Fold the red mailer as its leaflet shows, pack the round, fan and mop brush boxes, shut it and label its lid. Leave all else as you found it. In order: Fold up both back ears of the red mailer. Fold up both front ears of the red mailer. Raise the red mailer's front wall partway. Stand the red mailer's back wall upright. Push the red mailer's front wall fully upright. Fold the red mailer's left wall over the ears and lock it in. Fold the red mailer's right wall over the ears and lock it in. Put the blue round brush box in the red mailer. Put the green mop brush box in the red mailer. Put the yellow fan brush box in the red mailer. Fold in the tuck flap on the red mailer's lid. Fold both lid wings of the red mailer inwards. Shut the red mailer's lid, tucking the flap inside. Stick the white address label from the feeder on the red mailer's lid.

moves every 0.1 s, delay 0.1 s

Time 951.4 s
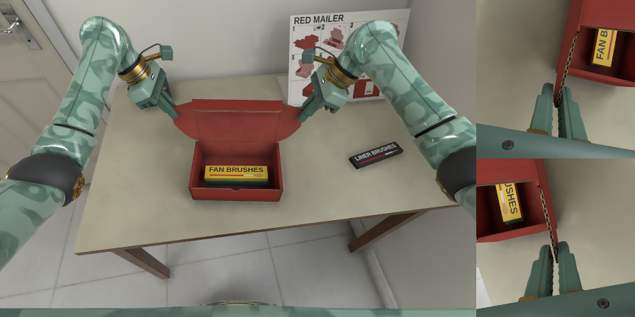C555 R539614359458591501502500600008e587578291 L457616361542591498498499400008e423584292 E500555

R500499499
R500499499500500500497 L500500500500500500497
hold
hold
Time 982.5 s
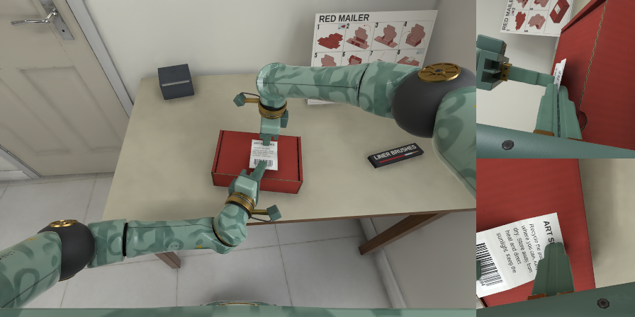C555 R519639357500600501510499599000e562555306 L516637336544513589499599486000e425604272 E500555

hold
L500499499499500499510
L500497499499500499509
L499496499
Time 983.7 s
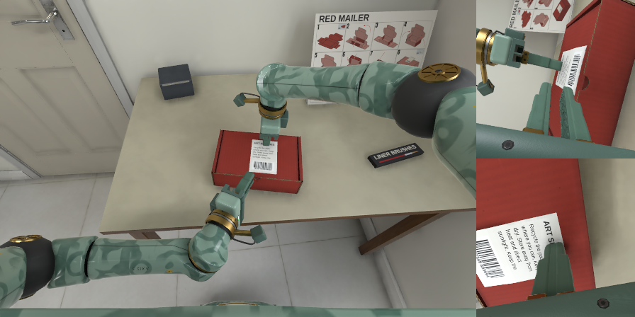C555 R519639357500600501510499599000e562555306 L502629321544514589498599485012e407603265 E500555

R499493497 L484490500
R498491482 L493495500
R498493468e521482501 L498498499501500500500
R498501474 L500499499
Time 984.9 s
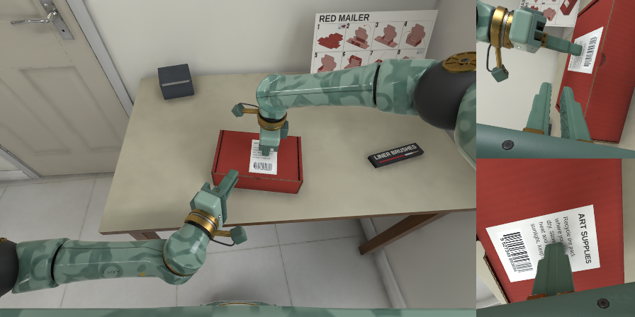C555 R518639347500600501510499599000e569551306 L496625320544514589499599485012e402601263 E500555

R497493467
R498500474
R499507490
R500510499 L500500500
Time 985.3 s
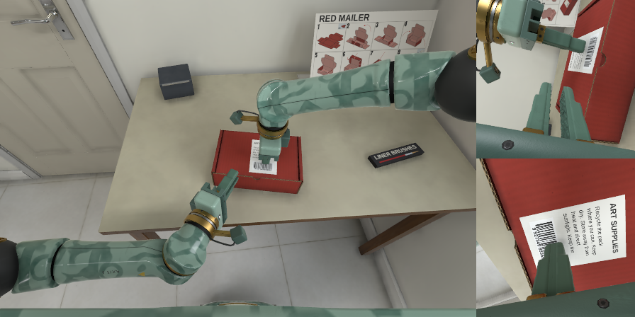C555 R517637338500600501510499599000e572548306 L496625321544514589499599486012e402601264 E500555

R500510500
hold
R500505499
hold
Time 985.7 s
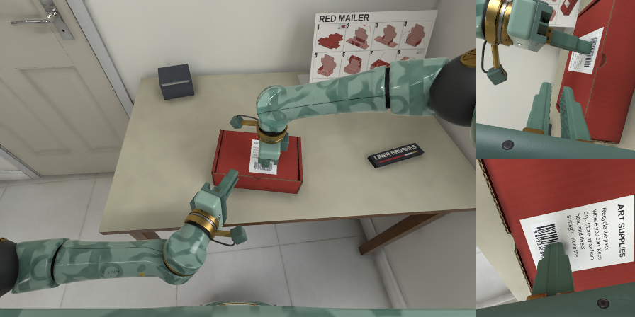C555 R517640339500600501510499599000e572550306 L496625321544514589499599486012e402601264 E500555

hold
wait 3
L500501501
hold
hold
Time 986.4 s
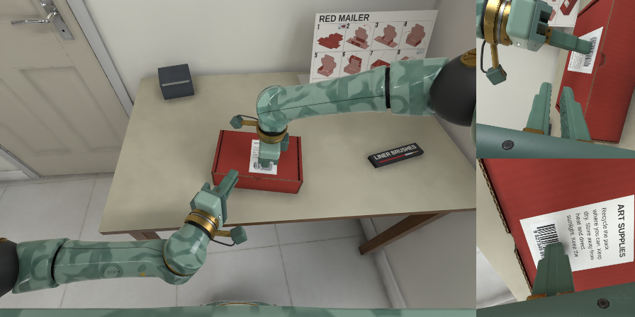C555 R517639338500600501510499599000e572550306 L496626321544514589499599486012e402601264 E500555

hold
R500495499 L493492500
R501484499e503486501 L486484498500500500517
R508470497 L480478497
R517464492500500500513 L479476496500500500540e477483500
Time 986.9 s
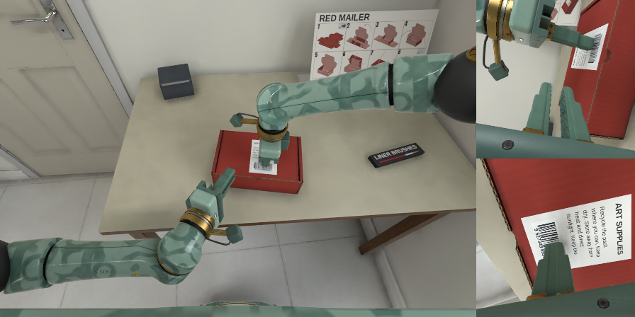C555 R517635338500600501510499599000e574544306 L492621320544514589499599485026e397598262 E500555

R529470487 L484480497500500500530
R538480483499500500530 L490488499
R543486481 L495495500
R543487482499500500520
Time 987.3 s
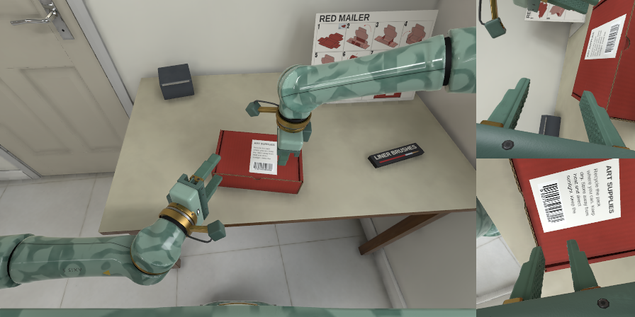C555 R530624332500600501510499599033e590536301 L486614319544514589499599485059e391593262 E500555

R538488483
R533489485500500500507
R524492490
R515496493
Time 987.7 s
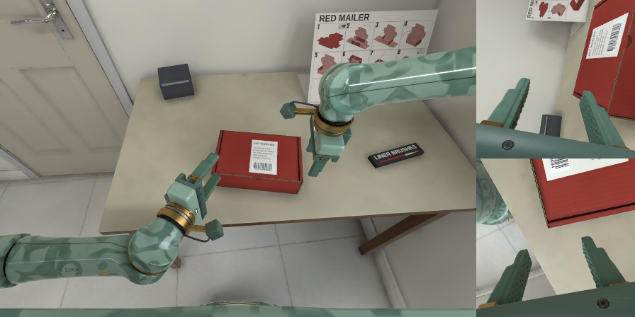C555 R546619326499600501510499599060e604533293 L486614319544514589499599485059e391593262 E500555

R507498497
R502499499
L500499499
hold
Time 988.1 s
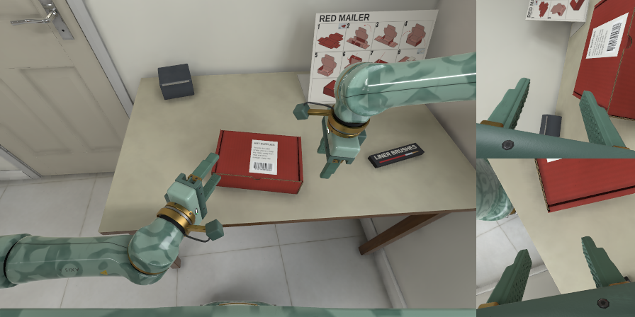C555 R548618325499600501510499599060e606532292 L486614319544514589499599485059e391593262 E500555

hold
L500500500
hold
hold
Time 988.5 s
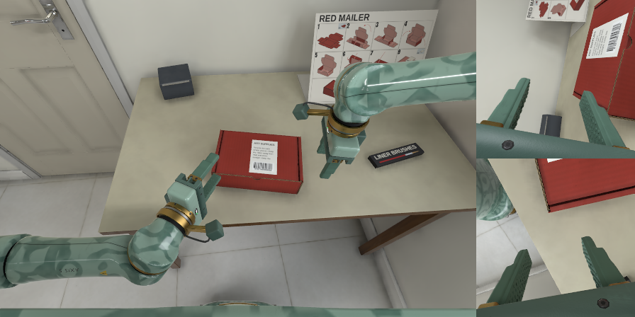C555 R548618325500600501510499599060e605532292 L486614319544514589499599485059e391593262 E500555

hold
hold
hold
hold
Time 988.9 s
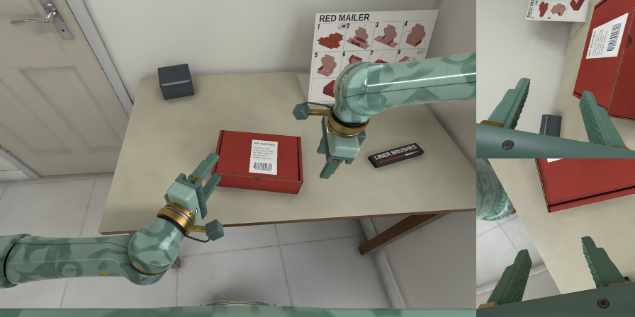C555 R548618325500600501510499599060e605532292 L486614319544514589499599485059e391593262 E500555

done
